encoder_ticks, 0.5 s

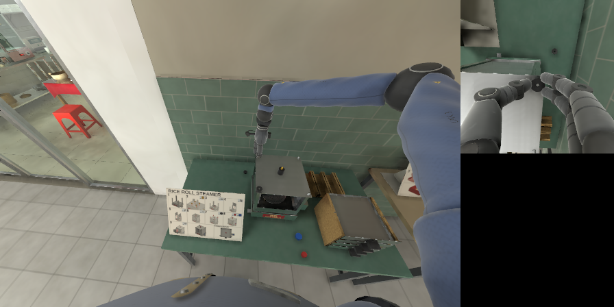R joints 96 26 -110 94 -73 5 159, 798 -99 317, -1 0 -100, 100 -3 -1, 16, tips 0 -22 175, 15 15 178, -15 19 178. Torso joints 897. Base. Camera 140 3 974, 70 7 -72, 10 -100 0
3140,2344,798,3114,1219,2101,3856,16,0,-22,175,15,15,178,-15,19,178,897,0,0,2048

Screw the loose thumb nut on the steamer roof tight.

3142,2346,800,3116,1219,2100,3859,29,0,-28,175,15,24,178,-15,27,178,897,0,0,2048
